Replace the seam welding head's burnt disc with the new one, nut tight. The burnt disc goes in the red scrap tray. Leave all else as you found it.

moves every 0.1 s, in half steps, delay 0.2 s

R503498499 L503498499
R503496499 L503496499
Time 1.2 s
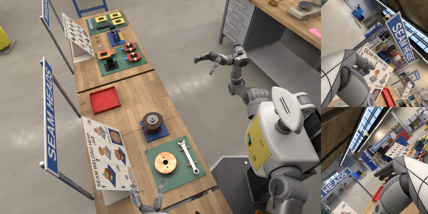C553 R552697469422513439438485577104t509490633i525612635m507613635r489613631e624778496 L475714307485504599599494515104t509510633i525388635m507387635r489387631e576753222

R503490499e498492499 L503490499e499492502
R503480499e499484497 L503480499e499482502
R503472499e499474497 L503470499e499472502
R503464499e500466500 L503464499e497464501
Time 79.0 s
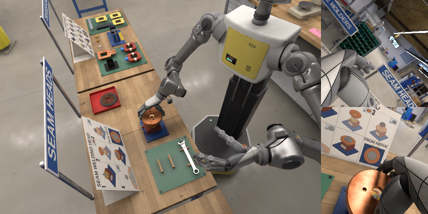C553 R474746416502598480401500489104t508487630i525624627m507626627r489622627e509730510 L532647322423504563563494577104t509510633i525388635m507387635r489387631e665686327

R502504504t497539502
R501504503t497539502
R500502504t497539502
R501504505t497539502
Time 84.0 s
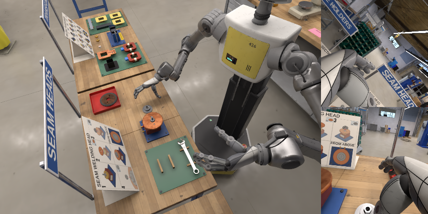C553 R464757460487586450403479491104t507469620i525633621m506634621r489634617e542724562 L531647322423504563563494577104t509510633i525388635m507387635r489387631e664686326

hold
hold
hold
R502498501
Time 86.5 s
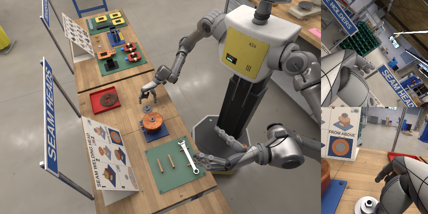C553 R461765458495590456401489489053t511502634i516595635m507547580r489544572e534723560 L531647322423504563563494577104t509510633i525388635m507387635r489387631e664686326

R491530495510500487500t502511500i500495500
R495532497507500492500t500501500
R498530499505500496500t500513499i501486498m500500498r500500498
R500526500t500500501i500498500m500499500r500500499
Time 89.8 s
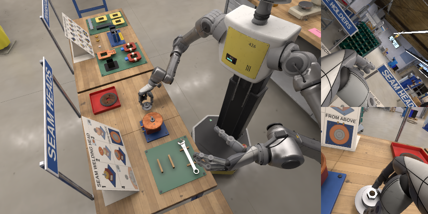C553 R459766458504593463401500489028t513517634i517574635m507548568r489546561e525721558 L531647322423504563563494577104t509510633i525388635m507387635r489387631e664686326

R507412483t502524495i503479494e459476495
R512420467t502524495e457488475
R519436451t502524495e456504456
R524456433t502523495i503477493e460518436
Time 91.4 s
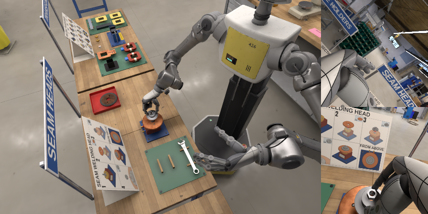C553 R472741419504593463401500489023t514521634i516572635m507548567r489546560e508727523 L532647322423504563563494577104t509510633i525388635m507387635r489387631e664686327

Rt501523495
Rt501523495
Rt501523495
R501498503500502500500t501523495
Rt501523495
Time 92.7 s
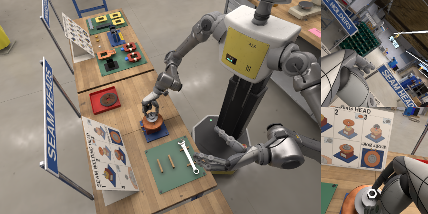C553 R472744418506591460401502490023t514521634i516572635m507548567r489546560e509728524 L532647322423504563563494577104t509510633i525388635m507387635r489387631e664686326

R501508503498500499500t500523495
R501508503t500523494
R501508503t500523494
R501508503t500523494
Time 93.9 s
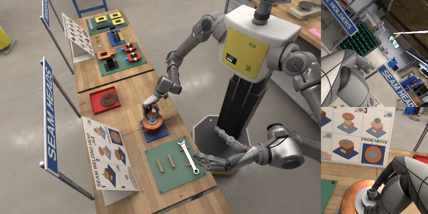C553 R471751418507591459401503490023t514521634i516572635m507548567r489546560e512729525 L532647322423504563563494577104t509510633i525388635m507387635r489387631e664686327

Rt500523494
R501496503t500523494
Rt500524495
Rt500523495
Rt500524495
Rt500524494
Rt499524494
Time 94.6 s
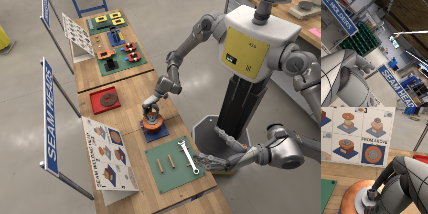C553 R471751418507591459401503489023t514521634i516572635m507548567r489546560e512729525 L532647322423504563563494577104t509510633i525388635m507387635r489387631e664686327

Rt499524494
Rt499524494
R501498503t500519496i503482495
Rt500507499i501493499
Rt500499500i500501500
hold
Rt500499500
Ri500501500
Rt500498500i500502500
Rt499495500i500508500m500499503r500499503
Rt500496500i500508500m500498507r500499506
Rt500499500i500506500m500498508
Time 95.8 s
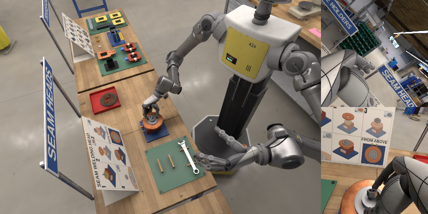C553 R471751418507591459401503490028t513518634i517576636m507548567r489546560e512729525 L532647322423504563563494577104t509510633i525388635m507387635r489387631e664686327

Rt501502500m500499508r500499506
R501490503502500501500t501503500m500501506r500499505
R501480503504500500500t501503500r500498504
R501480503511498501500m500501502r500499503
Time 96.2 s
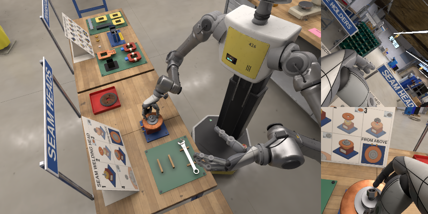C553 R471751418507591459401503490032t513516634i516583636m507546577r489545568e512729525 L532647322423504563563494577104t509510633i525388635m507387635r489387631e664686327

R501488505518496505500
R503496506524494507500
R503496506527492506500
R501496507528494504500
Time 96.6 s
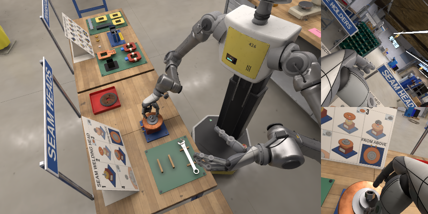C553 R471748419505595468401501488030t513518634i516583636m507547580r489543571e508727523 L532647322423504563563494577104t509510633i525388635m507387635r489387631e664686327

R501496505525494505500
R501496505520494505500
R501498505519496504500
R501496505517498503500e480486479
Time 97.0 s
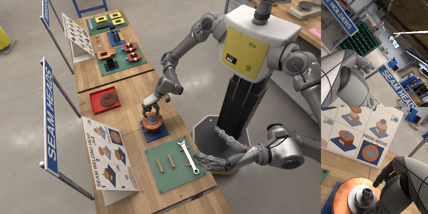C553 R472748421503599488401500483030t513519634i517583636m507547580r489543571e502724516 L532647322423504563563494577104t509510633i525388635m507387635r489387631e664686327

R502496504514498503500
R500498504510498503500
R502500504506498501500
R501498503504498500500
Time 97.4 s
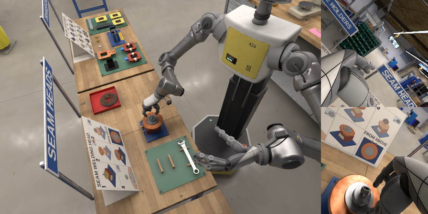C553 R472747422500600497402500482030t513519634i517583636m507547580r489543571e499722514 L532647322423504563563494577104t509510633i525388635m507387635r489387631e665686327

R501498503
hold
hold
hold
hold
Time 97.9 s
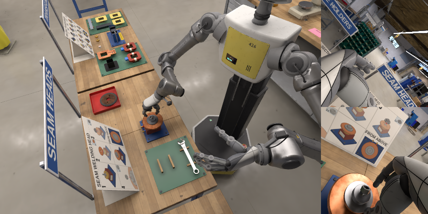C553 R472747422500600500402500480030t513519634i517583636m507547580r489543571e499721513 L532647322423504563563494577104t509510633i525388635m507387635r489387631e665686327

hold
R500498504
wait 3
R501500498500496500500t501502500i500496500
R501500494500494500500t501506500i500493500
R501500494500492500500t502509500i500490500
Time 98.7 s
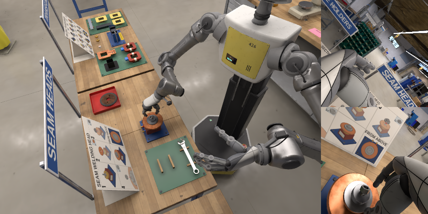C553 R472747422500600500402500479030t513519634i517582636m507547580r489543571e498721513 L532647322423504563563494577104t509510633i525388635m507387635r489387631e665686327

R501500494500492500500t502510500i500494500
R500500491499490502500t501503500i500494500
R500498491499490502500t501503500
R501498494500492500500t500501500i500496499
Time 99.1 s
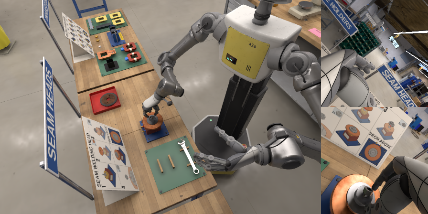C553 R472748420500600500403500474016t515528634i517574636m507547580r489543571e498721513 L532647322423504563563494577104t509510633i525388635m507387635r489387631e665686327

R501500494498492499500t501509498i501490497m500500499r500500498
R502500492498492499500t500501500i499500500m500500501r501500500
R501500494500492500500t500503499i500497499m499500500r500500499
R502498497t500506499i501494499m500500497r500501497
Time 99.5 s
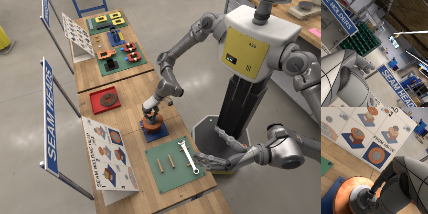C553 R472748418500600500405500468008t516532633i517566634m507547579r489543571e497720513 L532647322423504563563494577104t509510633i525388635m507387635r489387631e665686327

R504498500t500499501i500502501m500500501r500500501
R505498503i499505501m500500501
R504498505t499495501
R504498505t500498500
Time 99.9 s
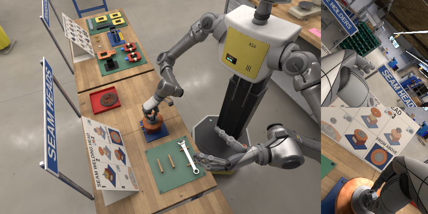C553 R472748417500600500406500466007t516534634i517566635m507547579r489544570e497720512 L532647322423504563563494577104t509510633i525388635m507387635r489387631e665686327

hold
R503498502
R502496504
R502496504
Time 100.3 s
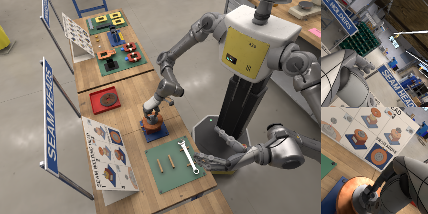C553 R473748417500600500406500466012t515531634i516571635m507547580r490543572e497720512 L532647322423504563563494577104t509510633i525388635m507387635r489387631e665686327

R502496504
hold
R503498502
hold
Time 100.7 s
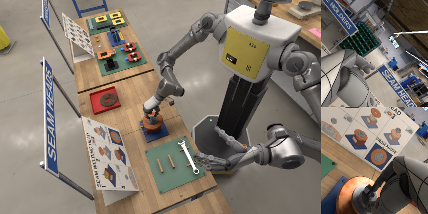C553 R473747418500600500406500466012t515531634i516571635m507547580r490543572e497720512 L532647322423504563563494577104t509510633i525388635m507387635r489387631e665686327

R501498503
hold
R497498501
R497498501
R496498502
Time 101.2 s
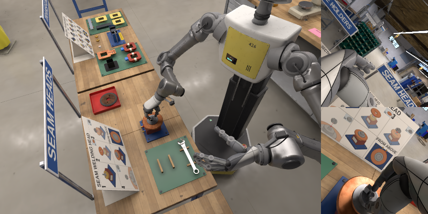C553 R473747417500600500406500466012t515531634i516571635m507547580r490543572e497720512 L532647322423504563563494577104t509510633i525388635m507387635r489387631e665686327

R496498511500508500500
R495498520500516500500
R496498523500520500500
R496498523500520500500
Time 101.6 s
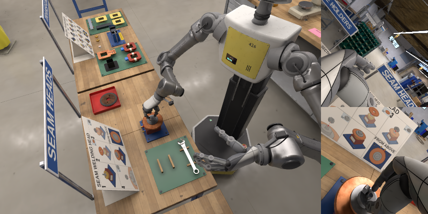C553 R472747419500600500405500469012t515531634i516571635m507547580r490543572e497720512 L532647322423504563563494577104t509510633i525388635m507387635r489387631e665686327

R497498517500514500500
hold
hold
hold
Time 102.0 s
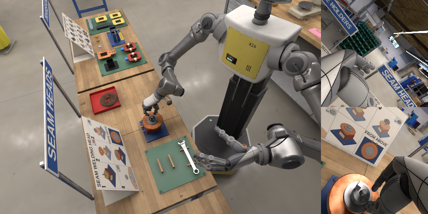C553 R472747422500600500402500481012t515531634i516571635m507547580r490543572e499722513 L532647322423504563563494577104t509510633i525388635m507387635r489387631e665686327

R502484501t500496500i500504500e489492496
R502470501502500501500t499493500i500507500
R500466491511502501500
R502472480521504503500
R506484469527504506500e471474421
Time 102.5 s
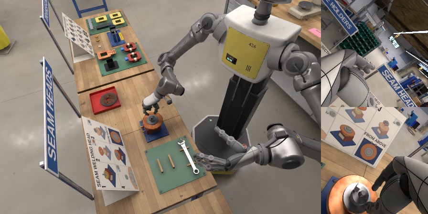C553 R472744422500600500402500481017t515528634i517574635m507547580r490543572e497721512 L532647322423504563563494577104t509510633i525388635m507387635r489387631e665686327

R508496466527502506500e414400433
R503502474528504504500e393362441
R495502488526508503500e417370439
R498502487520506502500e451404440
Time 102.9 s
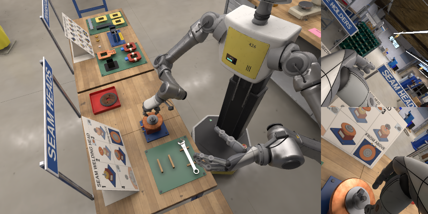C553 R473741416496598520402499483023t514524634i517578635m507547580r490543572e482703495 L532647322423503563563494577104t509510633i525388635m507387635r489387631e665686327

R500498488515504502500e470426448
R500498491513502501500e484450456
R499498493509502500500e492468466
R500500496504502500500
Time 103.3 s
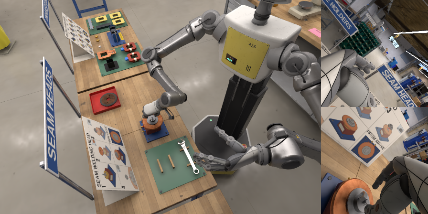C553 R472742414495594533401499486023t514524634i517578635m507547580r490543572e476690486 L532647322423504563563494577104t509510633i525388635m507387635r489387631e665686327

hold
hold
hold
R499508506492500498500t500502500i499498500e496496511
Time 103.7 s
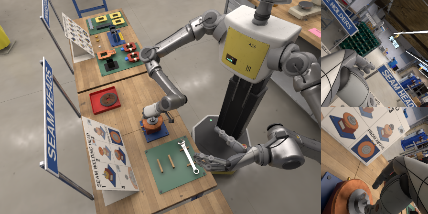C553 R472742412495593537401499488023t514524634i517578635m507547580r490543572e475686482 L532647322423503563563494577104t509510633i525388635m507387635r489387631e665686327

R501520507486500497500t500505499i500496499r500500499e493492521
R501524507t500502500i500499500e494492515
R501520505495498497500t500503500i500498500e498494503
R500514504t500507499i501493499m500500498r500500498e500498500
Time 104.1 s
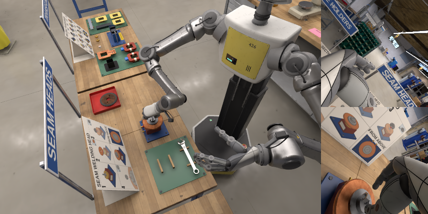C553 R472745413496595532401500488019t515526634i516575635m507547580r490543571e474685485 L532647322423504563563494577104t509510633i525388635m507387635r489387631e665686327

R501508503t500499500i499500500m500500501r500500501e501502498
R501504503i500501500m500500501e501502494
Rt499495501i499504501
hold
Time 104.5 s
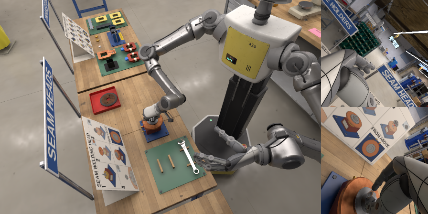C553 R472748413497595531401501487015t515529633i517573635m507547580r490543571e473684485 L532647322423504563563494577104t509510633i525388635m507387635r489387631e665686327

hold
Rt500502500i500499500
Rt501506500i500495500
Rt501506500
Rt501505500i500495500
Rt501504500i500494500
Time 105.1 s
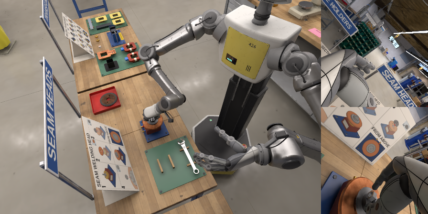C553 R472748413497595531401501487017t515527634i516575636m507547580r490543572e473684485 L532647322423504563563494577104t509510633i525388635m507387635r489387631e665686327

Rt500504500
Rt500504500i500494500
Rt500502499i500497499r500500499
Rt500506498i501492498m500500498r500500498
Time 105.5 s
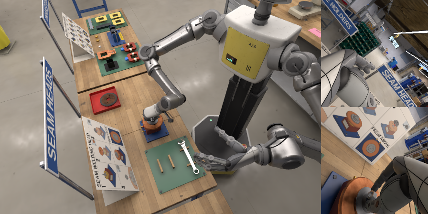C553 R472748413497595531401501487009t516533634i516569636m507547580r490543572e473684485 L532647322423504563563494577104t509510633i525388635m507387635r489387631e665686327

Rt501510497i502489496m500500496r500500497
Rt501510497i502491497r500500497
Rt501511497i502492497m500500497r500500497
Rt501511497i501493498m500500497r500500497
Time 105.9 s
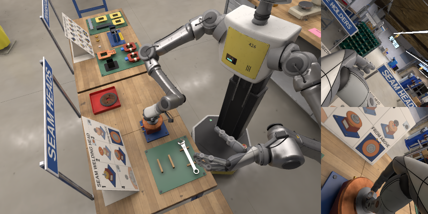C553 R472748413497595531401501487007t516534634i517566635m507547579r490543570e473684485 L532647322423504563563494577104t509510633i525388635m507387635r489387631e665686327

Rt501510498m500500497r500500497
Rt501510498m500500497r500500497
R499496502t501509498i501491498m500500497r500500497
R501480503e492478493
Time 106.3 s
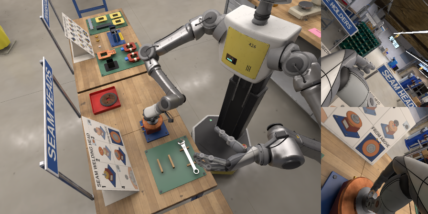C553 R472748413497595531401501487006t516535634i517566635m507547575r490543566e473684485 L532647322423504563563494577104t509510633i525388635m507387635r489387631e665686327

R500466504497500501500t501509497m500500497r500501497e485458494
R501464507487502499500e484464516
R501472510475500495500t501509497i501491497m500500497
R499486513467500493500t501509497m500501497r499501499
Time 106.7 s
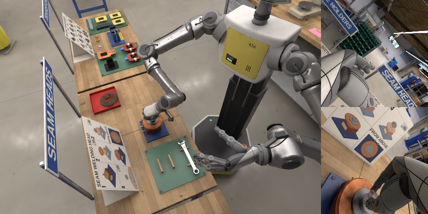C553 R472744413496596529401500487006t516535634i517566636m507547571r490544562e471678486 L532647322423503563563494577104t509510633i525388635m507387635r489387631e665686327

R498496515466500492500
R498500515463500493500
R499500513463500493500t501510498r500502499
R500500512463500493500
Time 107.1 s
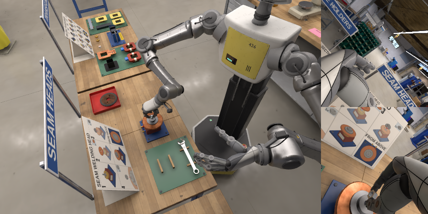C553 R472741414500600510401501487006t516534634i517565635m507548568r489545561e470679497 L532647322423504563563494577104t509510633i525388635m507387635r489387631e665686327

R500500512460500493500e515522578
R499500513460500493500e519522580
R498502515463500493500
R499504513461500492500
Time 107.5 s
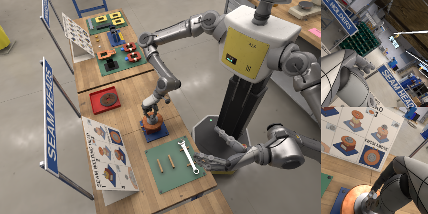C553 R472741414505598482401503486006t516535634i517565635m507548568r489547560e472682513 L532647322423504563563494577104t509510633i525388635m507387635r489387631e665686327

R500504512460502493500
R500504512460502493500
R500504512460500493500
R499504513462500494500
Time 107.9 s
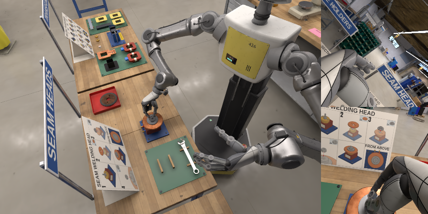C553 R472741416510590457401504486006t516535634i517565635m507548568r489547560e477686528 L532647322423504563563494577104t509510633i525388635m507387635r489387631e665686327

R500504512460500493500
R500506512461500492500e545538551
R501506510463500493500
R502506508465500494500e565564539
